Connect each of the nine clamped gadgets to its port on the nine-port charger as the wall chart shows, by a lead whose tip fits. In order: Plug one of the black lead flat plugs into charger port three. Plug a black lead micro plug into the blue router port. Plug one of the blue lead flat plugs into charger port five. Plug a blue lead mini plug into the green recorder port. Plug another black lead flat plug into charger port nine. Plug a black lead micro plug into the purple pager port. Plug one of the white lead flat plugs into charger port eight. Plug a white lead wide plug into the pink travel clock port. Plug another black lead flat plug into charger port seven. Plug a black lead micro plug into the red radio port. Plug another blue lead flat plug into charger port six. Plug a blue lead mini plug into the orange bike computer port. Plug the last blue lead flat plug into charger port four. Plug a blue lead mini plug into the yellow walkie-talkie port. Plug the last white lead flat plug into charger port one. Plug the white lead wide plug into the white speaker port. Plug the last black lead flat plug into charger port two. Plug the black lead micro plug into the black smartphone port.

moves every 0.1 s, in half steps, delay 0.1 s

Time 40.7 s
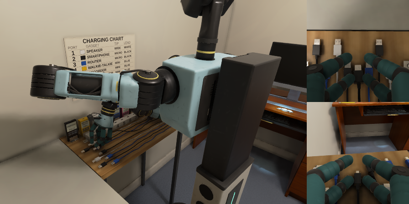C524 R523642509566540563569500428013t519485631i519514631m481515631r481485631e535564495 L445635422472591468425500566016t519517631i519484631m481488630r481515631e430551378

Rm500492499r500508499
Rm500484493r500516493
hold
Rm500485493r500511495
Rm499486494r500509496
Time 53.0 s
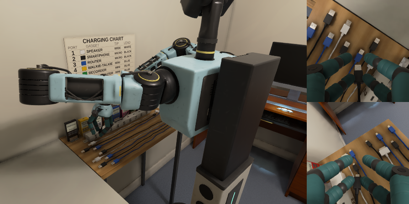C524 R508619501552571547539529412013t519485631i519514631m481511629r481487630e541543502 L447623425481597486404485522016t519517631i519484631m481488630r481515631e431549365

R543534523500474463500 L504522493482528499500
R541536522503474461500e485526487 L506522493482528499500
R539540522502474463500e482530484 L506524495482528499500
R536544521502472463500e480534482 L505524497484528499500
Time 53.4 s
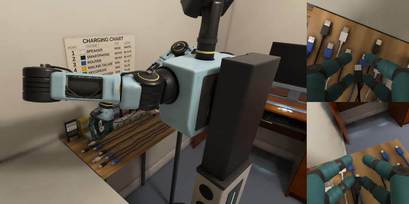C524 R516624505559558556558518420013t519485631i519514631m481511629r481487630e540548501 L447627423479595478409489540016t519517631i519484631m481488630r481515631e430549369

R532550518502474463500e479542479 L503524497482530499500
R527556514502476465500 L502524499482530499500
R522562511501482475500 L502526501482528499500e500506544
R517562507 L500524500484526499500
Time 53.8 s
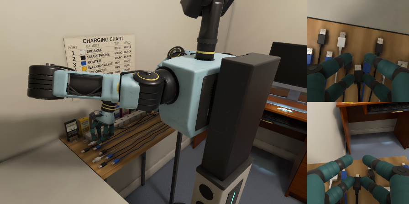C524 R521633509561544566572504431013t519485631i519514631m481511629r481487630e536555497 L447632423475593472418495556016t519517631i519484631m481488630r481515631e430551376

R513546504 L491516489490518499500
L482506476
L479500471
L484498477
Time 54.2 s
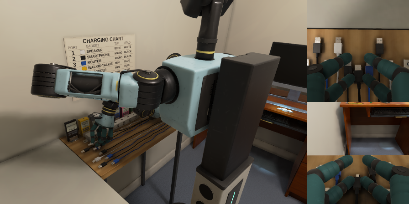C524 R523641510561540569575500434013t519485631i519514631m481511629r481487630e535562495 L445635422472591468425500566016t519517631i519484631m481488630r481515631e430551378

L491498487499500502500
R502500501 L499498498
L512498510
R502500501 L520498518
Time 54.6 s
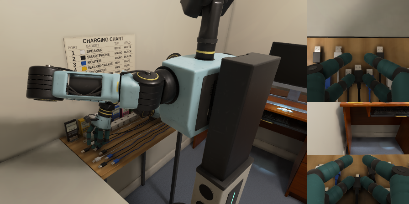C524 R523641510560540569575500434013t519485631i519514631m481511629r481487630e535561495 L443635418472591468425500566016t519517631i519484631m481488630r481515631e430551374

L520500518
hold
hold
L502498499
